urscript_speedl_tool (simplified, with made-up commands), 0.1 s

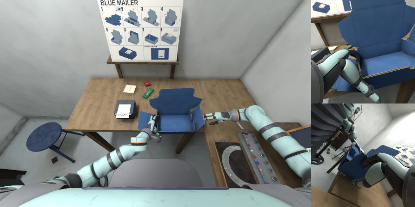R 293 565 287, -46 89 8, -87 -46 16, 45, tips 13 11 105, 18 68 105, 3 68 105. L 23 621 287, 60 76 24, 18 16 -97, 81, tips 12 27 93, 19 -104 95, 3 -108 94. Base. Head 0 52. Camera 661, 0 81 59, 100 0 0

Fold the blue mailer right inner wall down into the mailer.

right: speedl(in_tool([-0.015, 0.114, 0.034, -0.03, 0.08, -0.09]), a=5)
right: rq_move(113)
right: set_thumb([0.000, 0.000, 0.000])
right: set_index([0.000, 0.000, 0.000])
right: set_middle([0.000, 0.000, 0.000])
left: speedl(in_tool([0.000, 0.000, 0.000, 0.00, 0.00, 0.00]), a=5)
left: rq_move(0)
left: set_thumb([0.000, 0.000, 0.000])
left: set_index([0.001, 0.011, 0.005])
left: set_middle([0.000, 0.000, 0.000])
set_base([0.000, 0.000, 0.00])
set_head([0.00, 0.00])
